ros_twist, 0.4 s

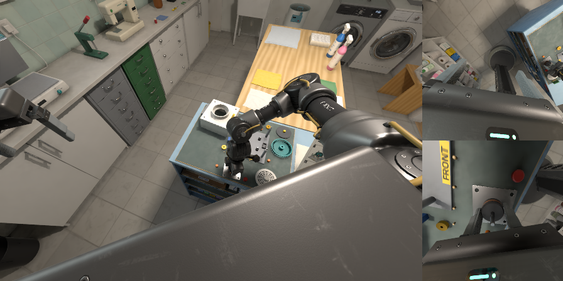R 342 -219 32, 0 0 -100, -98 21 0, 45. L 411 280 453, 0 0 -100, 0 -100 0, 110. Base. Head -20 58. Camera 115 -23 743, 50 -18 -85, -34 -94 0

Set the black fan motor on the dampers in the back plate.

right_twist: {linear: {x: 0.017, y: -0.026, z: 0.128}, angular: {x: 0.00, y: 0.00, z: -0.02}}
right_gripper: {position: 0.035}
left_twist: {linear: {x: 0.000, y: 0.000, z: 0.000}, angular: {x: 0.00, y: 0.00, z: 0.00}}
left_gripper: {position: 0.110}
cmd_vel: {linear: {x: 0.000, y: 0.000}, angular: {z: 0.000}}
head: {pan: 0.00, tilt: 0.00}
